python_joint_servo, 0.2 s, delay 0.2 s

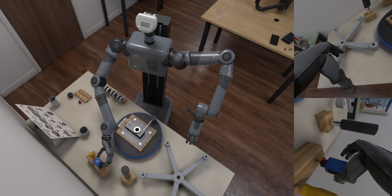R joints 46 27 -60 66 -6 -27 1, 770 -80 175, 76 -36 -54, 42 91 -1, 60, tips 17 8 123, 27 85 125, 6 85 125, -16 85 121. L joints 63 118 -101 115 -93 14 -166, 420 427 201, -1 0 -100, -100 0 1, 96, tips 17 13 122, 29 -106 123, 6 -107 125, -18 -107 121. Torso joints 612. Base. Camera 1021 329 1516, -50 -18 -84, -33 94 -1
right.servo_j([0.796, 0.476, -1.041, 1.150, -0.108, -0.465, 0.024])
right.gripper.move(0.060)
right.move_thumb(0.017, 0.008, 0.123)
right.move_index(0.027, 0.085, 0.125)
right.move_middle(0.006, 0.085, 0.125)
right.move_ring(-0.016, 0.085, 0.121)
left.servo_j([1.092, 2.066, -1.758, 2.010, -1.617, 0.248, -2.891])
left.gripper.move(0.096)
left.move_thumb(0.017, 0.013, 0.122)
left.move_index(0.029, -0.106, 0.123)
left.move_middle(0.006, -0.107, 0.125)
left.move_ring(-0.018, -0.107, 0.121)
torso.move(0.612)
base.move(0.000, 0.000, 0.000)

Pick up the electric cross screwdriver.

right.servo_j([0.818, 0.423, -1.029, 1.005, -0.126, -0.372, 0.028])
